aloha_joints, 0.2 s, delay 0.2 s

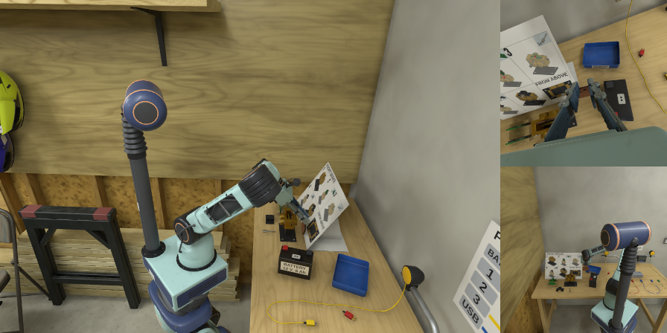R joints 81 47 100 135 86 -76 110, 465 -147 1069, 45 -47 -76, -73 -69 -1, 21. Torso joints 377. Camera -343 -733 1781, 58 68 -44, 76 -64 2
[1.407, 0.827, 1.738, 2.354, 1.507, -1.334, 1.926, 0.15, 0.377]

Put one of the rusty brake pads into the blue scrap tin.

[1.619, 0.929, 1.730, 2.232, 1.538, -1.272, 1.634, 0.00, 0.377]
